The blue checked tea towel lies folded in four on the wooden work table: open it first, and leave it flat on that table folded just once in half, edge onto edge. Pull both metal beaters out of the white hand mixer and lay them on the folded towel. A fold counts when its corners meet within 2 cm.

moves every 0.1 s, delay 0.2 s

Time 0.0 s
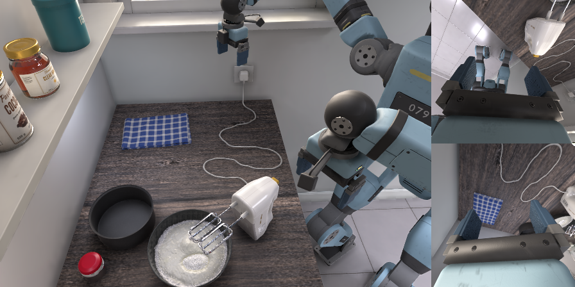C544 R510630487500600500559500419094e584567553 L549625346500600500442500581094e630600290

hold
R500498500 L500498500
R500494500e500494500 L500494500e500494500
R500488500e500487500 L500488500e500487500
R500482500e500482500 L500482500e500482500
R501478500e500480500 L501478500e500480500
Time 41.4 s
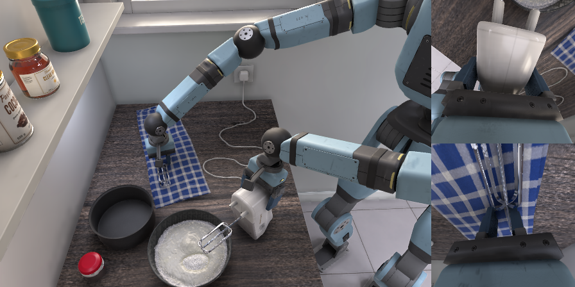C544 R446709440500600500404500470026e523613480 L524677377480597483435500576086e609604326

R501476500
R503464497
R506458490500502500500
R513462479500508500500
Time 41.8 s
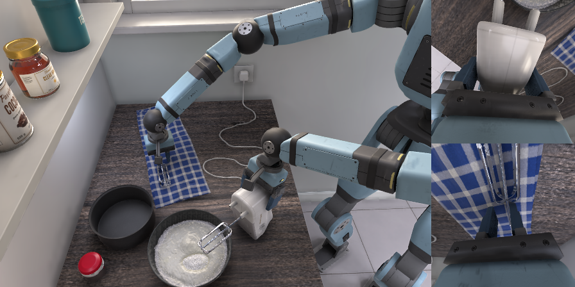C544 R446703440500600500405500470026e522608484 L524677377480597483435500576086e609604326

R521471468500513499500
R525477463500515499500e496481496
R526480461500516500500
R527481460500516500500
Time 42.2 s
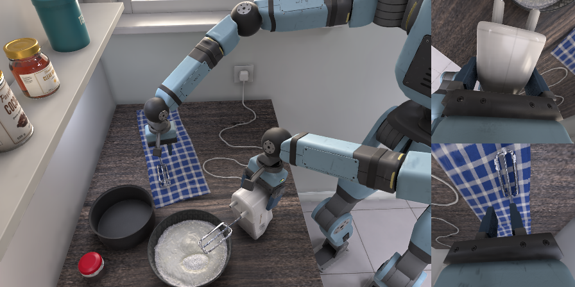C544 R452687431500600500402500481026e521597489 L524677377480597483435500576086e609604326

R527481461500515500500
R526481461500515500500
R526481460500516499500
R527481460500516499500
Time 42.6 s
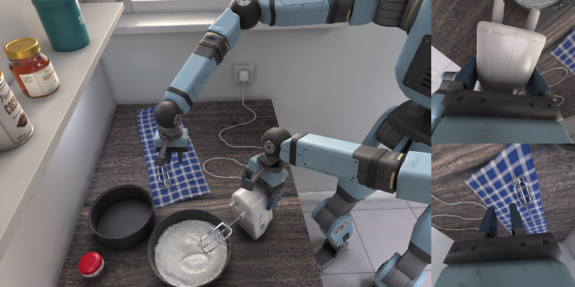C544 R462679416499600500400499502026e519590486 L524677377480597483435500576086e609604326

R527481461500515500500e498488479
R526482461500515500500e499486477
R526481461500515500500
R527482461500515500500
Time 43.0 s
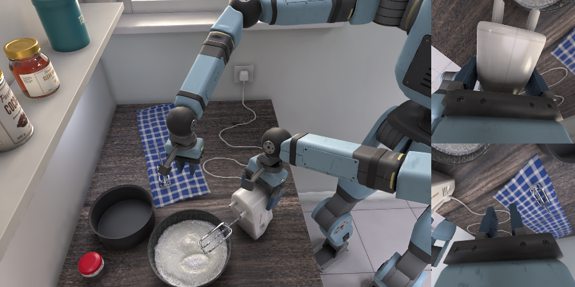C544 R475670396500600500404500529026e518586478 L524677377480597483435500576086e609604326

R528483461500516500500
R529487460500516500500
R531492460500515500500
R532497461500515500500
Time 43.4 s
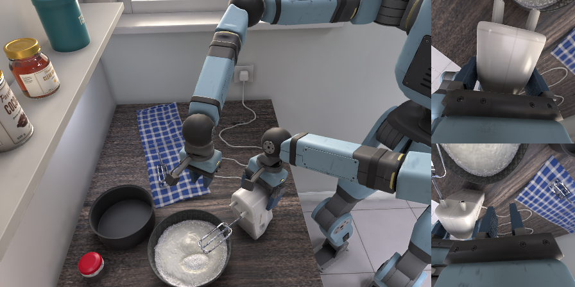C544 R485663381500600500412499548026e518581467 L524677377480597483435500576086e609604326

R531500464499515500500
R527502471499512500500
R520502478500509500500e505499478
R511501488
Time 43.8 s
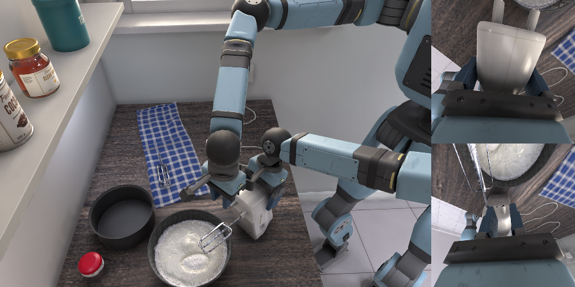C544 R499659363499600500426499568026e520581453 L524677377480597483435500576086e609604326

hold
hold
hold
hold
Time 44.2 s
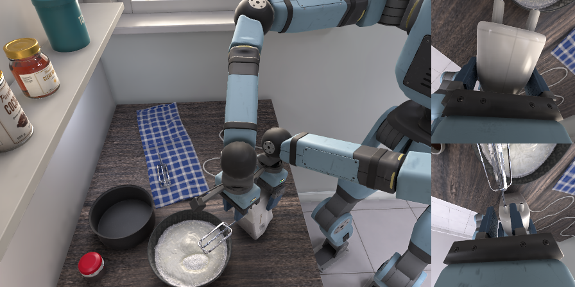C544 R506660355499600500434499575026e521580448 L524677377480597483435500576086e609604326

R500500499
R500502500
R499511501
R498521501
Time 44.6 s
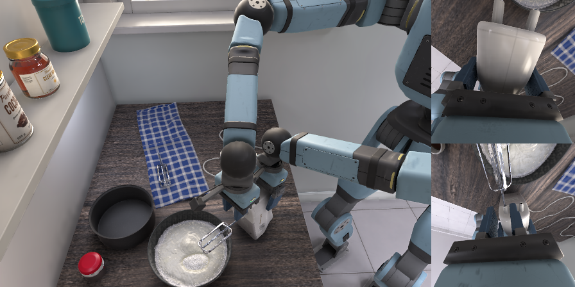C544 R506660355500600500434500575026e521580448 L524677377480597483435500576086e609604326

R499526500
R500525500
R500523500
R500521500
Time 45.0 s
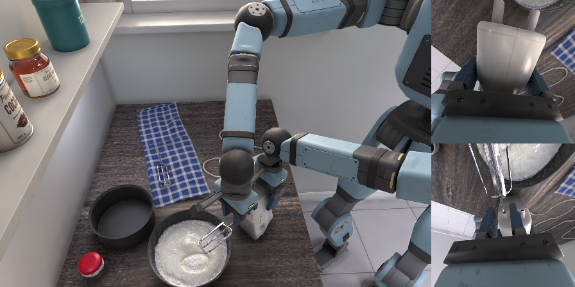C544 R506668355500600500434500575026e522585446 L524677377480597483435500576086e609604326

R500512500
hold
hold
hold
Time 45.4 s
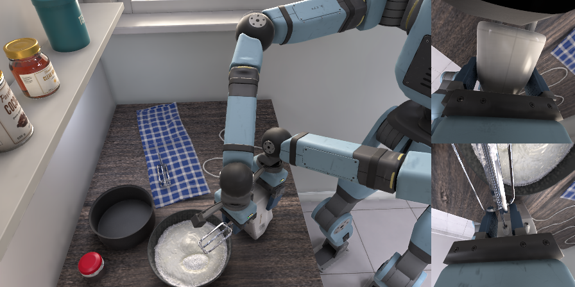C544 R506676355500600500434500575026e523590445 L524677377480597483435500576086e609604326

R500500500
R500500500500501500474
hold
hold
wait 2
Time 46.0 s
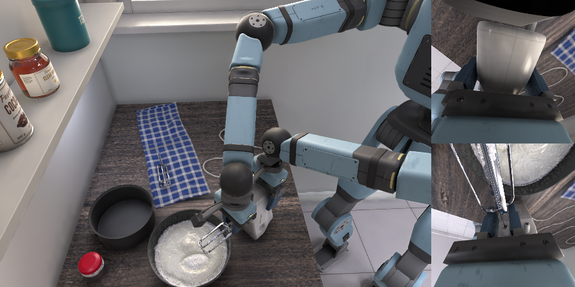C544 R506676355500600500435500576011e523590445 L524677377480597483435500576086e609604326

hold
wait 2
R496500497
R493500494
R490500492
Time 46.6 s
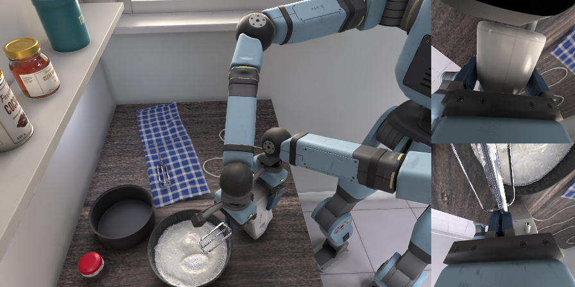C544 R506676355500600500435500576003e523590445 L524677377480597483435500576086e609604326

R488499490499499501500
R485498488
R482498487 L505500507
R481498485
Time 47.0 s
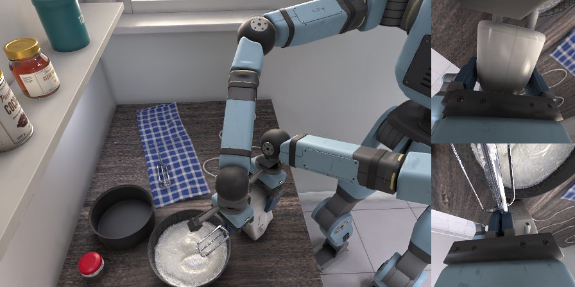C544 R504677353502600502435500576003e524591442 L522676375479596483436500576086e609603326

R485499487
R493500492
R498499497
hold
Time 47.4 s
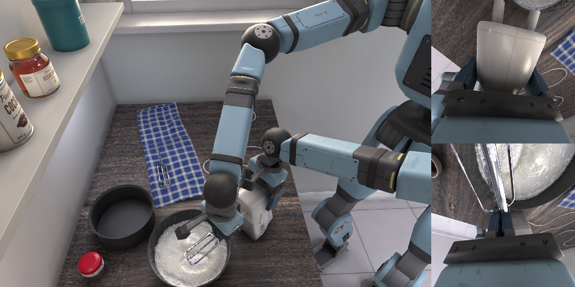C544 R498677348500600500435500576003e526594436 L524677377480596483434500576086e609604326

hold
R491499510500495500500
R481498521500491500500
R474498531499487500500
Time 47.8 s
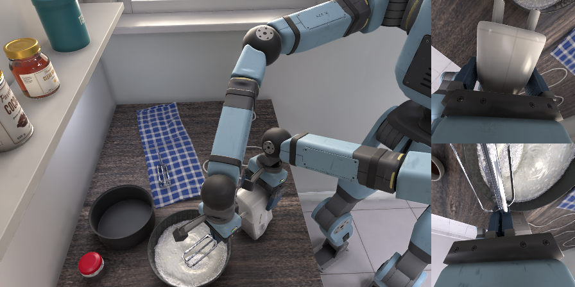C544 R496676347500600500434500576003e526594435 L524677377480597483434500576086e609604326

R470499538499483500500
R471502545500482500500e490495534
R476505548501482500500
R482507549500482500500
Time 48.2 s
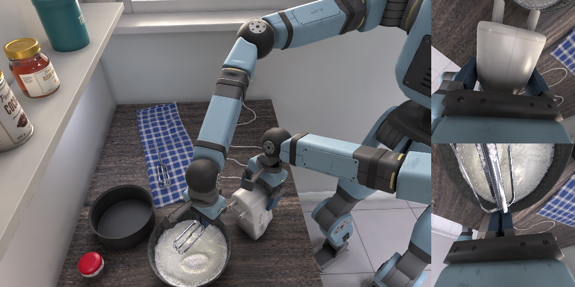C544 R486676360500600500421500561003e523593446 L524677377480597483435500576086e609604326

R485510551500482500500
R487511552500483499500
R487511551500483499500
R487511551500482500500
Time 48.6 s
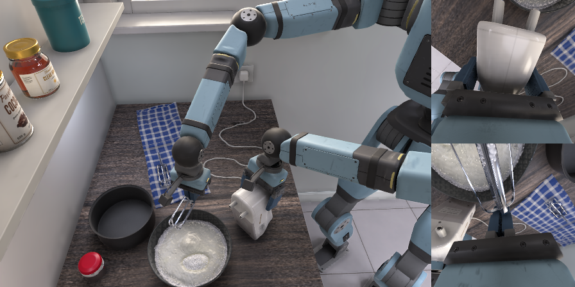C544 R477679382499600500407500536003e519592463 L524677377480597483435500576086e609603326

R488511552500482500500
R488511551500483500500
R487511551500482500500
R487511551500482500500e504499531
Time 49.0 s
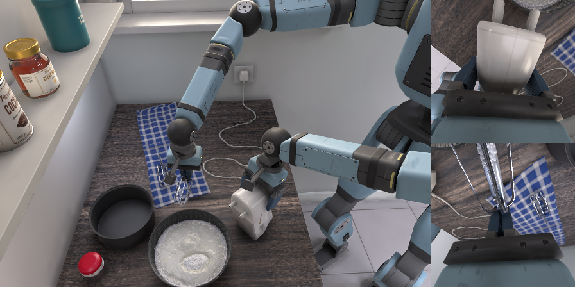C544 R472684405500600500400500510003e519593481 L524677377480597483435500576086e609603326

R487512551500483500500
R487516548500484500500
R488523544500487500500
R490531535500493500500
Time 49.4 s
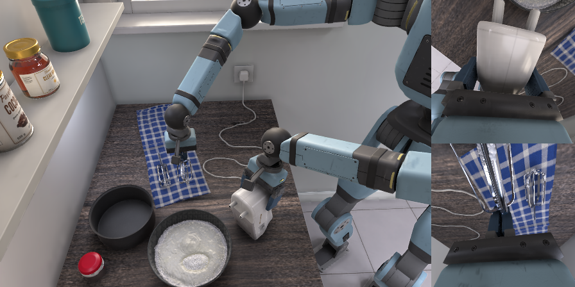C544 R466689428500600500402500483003e521594496 L524677377480597483435500576086e609604326

R493536525
R496532514
R498523506
R500512501
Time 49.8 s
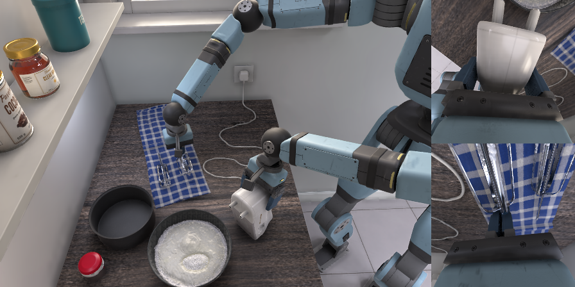C544 R462700443500600500404500471003e524601500 L524677377480597483435500576086e609604326

R500503500
hold
hold
R500500500500499500523 L500500500500500500510
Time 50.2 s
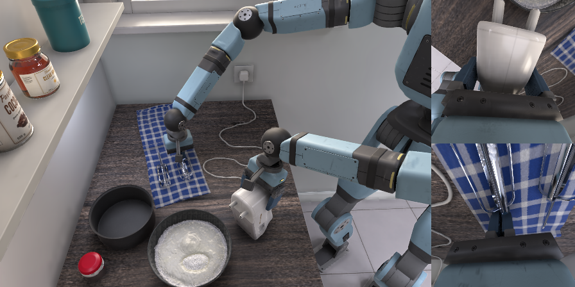C544 R462709445500600500404500471003e524605498 L524677377480597483435500576086e609604326

hold
hold
hold
R500498500 L500500500
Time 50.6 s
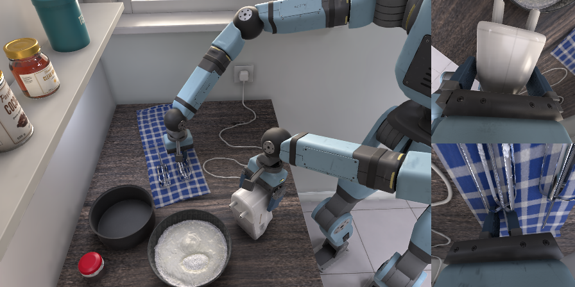C544 R462709445500600500405500470026e524605498 L524677377480597483434500576094e609604326

R500489500
R500478500 L500498500
R500468500 L503488502
R500460500e500476515 L505476504
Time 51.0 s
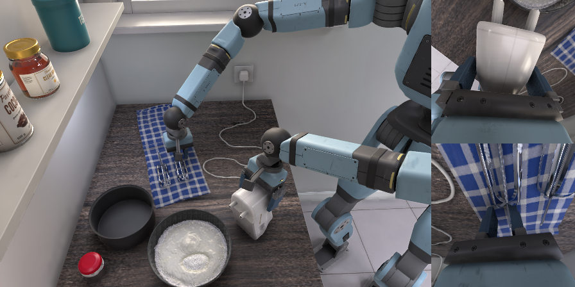C544 R462706445500600500405500470026e524603499 L524677377480597483435500576094e609604326

R500457500e500475514 L507466506
R501459499 L508460507
R500466500 L507463507
R500475500 L506473505
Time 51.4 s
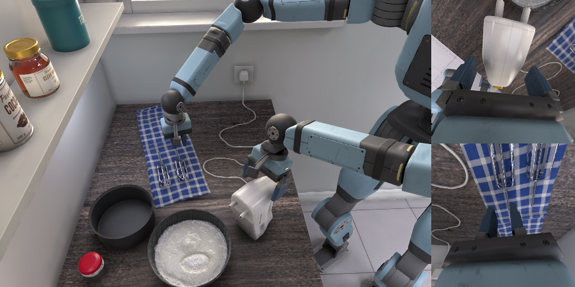C544 R462688445500600500405500470026e524594505 L526665379480597483435500576094e609598323

R500487500 L503486503
R499496500
R499500500
hold
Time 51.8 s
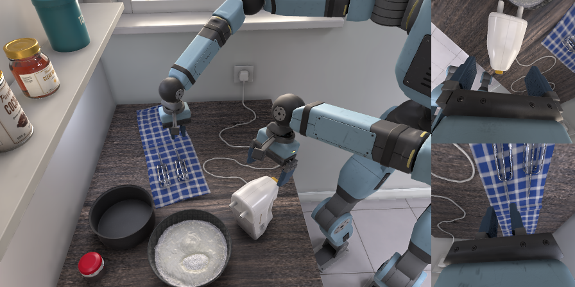C544 R462679445500600500405500470026e525589509 L528655381480597483434500576094e609591321

L500500500
hold
hold
hold
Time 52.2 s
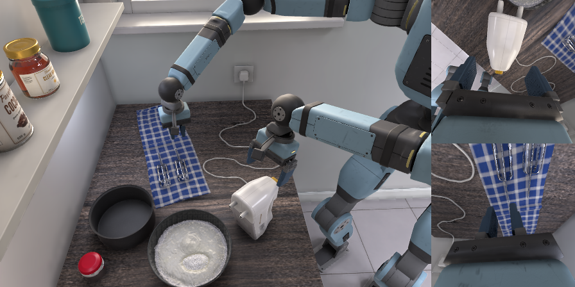C544 R462679445500600500405500470026e525589509 L528655381480597483434500576094e609591321

hold
hold
hold
hold
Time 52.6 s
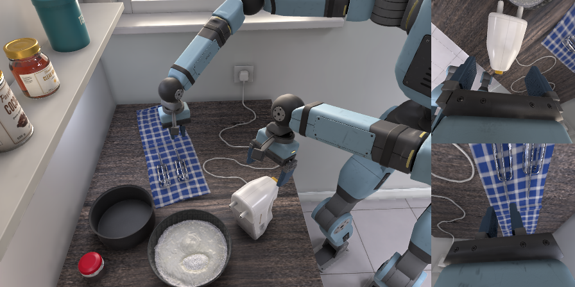C544 R462679445500600500405500470026e525589509 L528655381480597483434500576094e609591321

done
